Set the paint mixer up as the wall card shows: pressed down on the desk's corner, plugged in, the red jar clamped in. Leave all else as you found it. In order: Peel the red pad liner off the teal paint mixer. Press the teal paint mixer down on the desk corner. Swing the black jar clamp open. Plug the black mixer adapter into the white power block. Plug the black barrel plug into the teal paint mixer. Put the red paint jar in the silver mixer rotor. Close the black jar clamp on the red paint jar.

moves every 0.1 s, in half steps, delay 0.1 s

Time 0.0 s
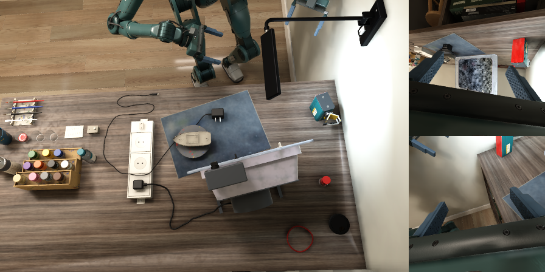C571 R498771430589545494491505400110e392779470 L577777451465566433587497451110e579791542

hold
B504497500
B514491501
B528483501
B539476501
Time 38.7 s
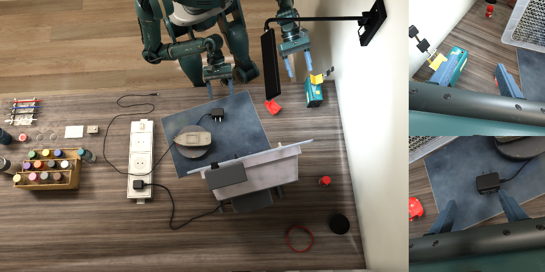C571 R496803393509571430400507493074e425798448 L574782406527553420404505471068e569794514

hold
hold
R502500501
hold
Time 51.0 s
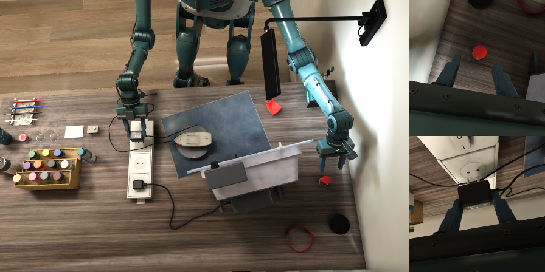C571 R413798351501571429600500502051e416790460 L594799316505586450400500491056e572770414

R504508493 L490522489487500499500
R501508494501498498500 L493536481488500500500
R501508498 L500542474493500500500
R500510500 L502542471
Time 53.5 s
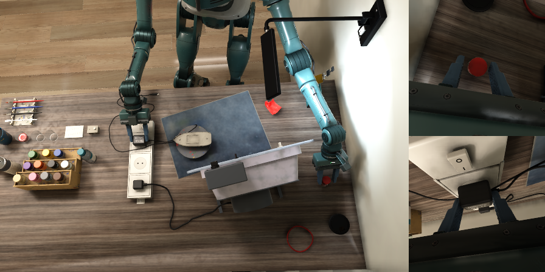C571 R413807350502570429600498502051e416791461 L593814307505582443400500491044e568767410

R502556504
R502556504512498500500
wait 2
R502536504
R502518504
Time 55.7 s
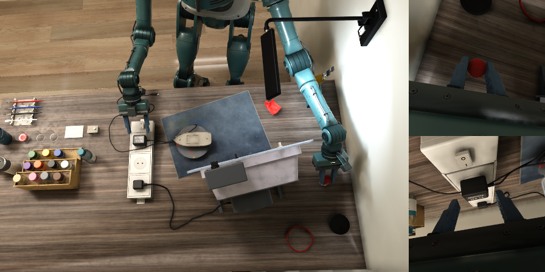C571 R414800357503569428600500505064e415792464 L592811307504582443400499491030e568767410

R528506538454476509500 L490438557505468534500
R532512536455472512500 L488456577506452551500
R529516537463464515500 L487466586505446560500
R523516543472458518500 L484470587507444561500
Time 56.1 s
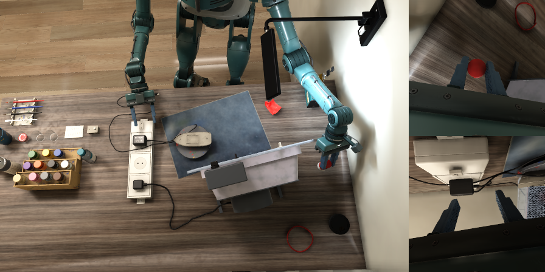C571 R421801366514544411596514522064e412797486 L591798321495584446411471463030e568774416

R516518543486454519500 L483472584511442558500
R510518541496450521500 L483478581514440558500
R502518539504450524500e380424489 L482486578516436554500
R495518539510452525500 L479492576520434552500e442520502
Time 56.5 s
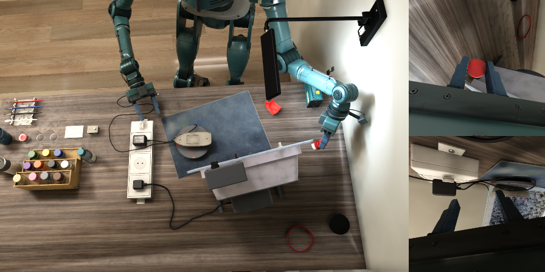C571 R424805375539540417579531552064e387787494 L587792339483583448455446429030e562782422

R494516541515454526500 L476498572522434549500
R494514541518454525500 L473504566525436544500
R495512539518460520500 L474508554525442539500e464510506
R492508535518466516500 L473508544522450533500e521522541
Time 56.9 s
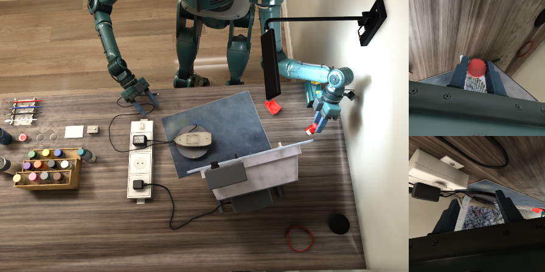C571 R423808384554557439550536579064e371773490 L582792354478585452513454412030e549785423

R494506536517468515500 L468508541522456530500e562532574
R493504545523466516500 L442506549521454539500e557530582
R489504559530464516500 L416500552518450547500e523528577
R485498566535466515500 L400494544509460546500e490528569
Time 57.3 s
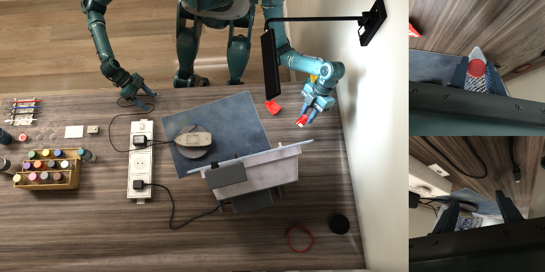C571 R421810394559572464524527593064e367767486 L572793365473586458555478419030e557791436

R487496567538470511500 L393488533498474541500e474526564
R489496556531476510500 L394482524490484536500e475522567
R491496541524482508500 L395478517484490530500e483518569
R495498523514490504500 L396478513480494528500e472516565
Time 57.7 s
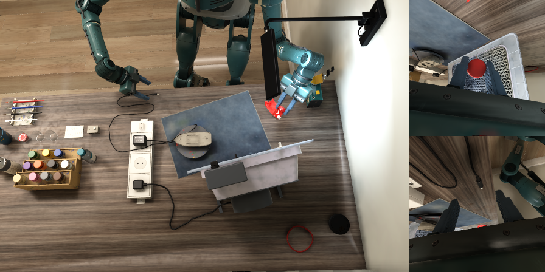C571 R419809407557582496502504600064e364762481 L550790372458575449573495432030e554797451

L401478512480496528500e443514554
L418482511484496523500e436508543
L441486508488498516500e448504531
L469492504493500507500e472500515
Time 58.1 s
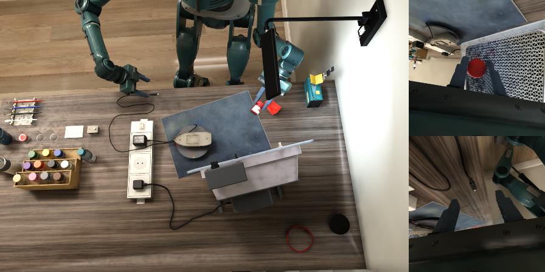C571 R418809409556583501499499600064e364762480 L530785374449560438577500436030e544800463

hold
hold
hold
R512520496500500481464
R523540493500498465500
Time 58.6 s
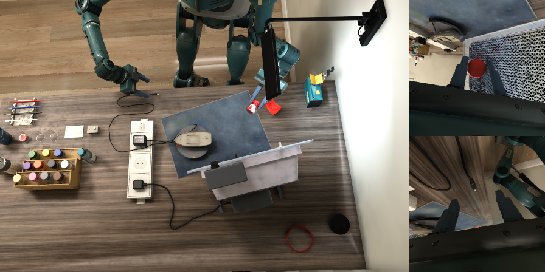C571 R418809409556583501499500600064e364762480 L528785374447558437577500436030e540800465

R519544495501498472500
R511536497498500487500
R507522500
hold
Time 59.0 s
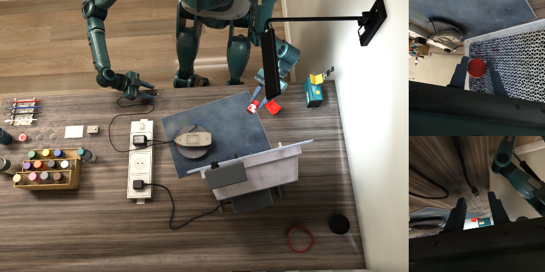C571 R422817407571571501498500600034e368768480 L528785374447558437577500436030e540800465

hold
hold
R498502499
R498504499
R500508500
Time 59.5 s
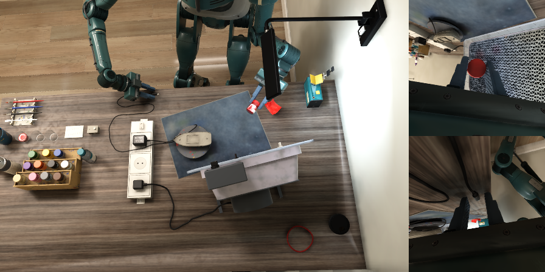C571 R422819407571571501498500600028e369769480 L528785374447558437577500436030e540800465

R500508500
R500508500
R500500500
hold
hold
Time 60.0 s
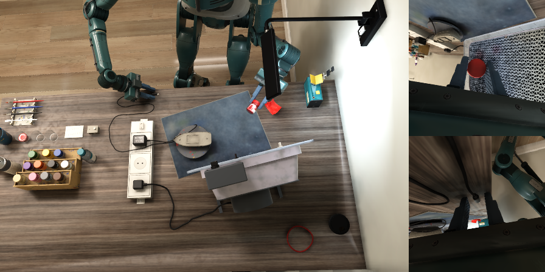C571 R422820407571571501498500600028e369769480 L528785375447557437577500436030e540800465

hold
hold
hold
R500500500501500498472
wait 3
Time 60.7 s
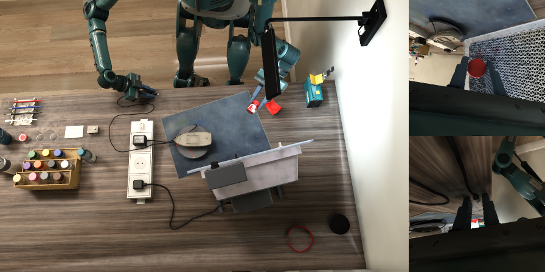C571 R422819407571570501498500600015e369769480 L528785374447558437577500436030e540800465

hold
hold
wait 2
R500494500
R503466499499502502500
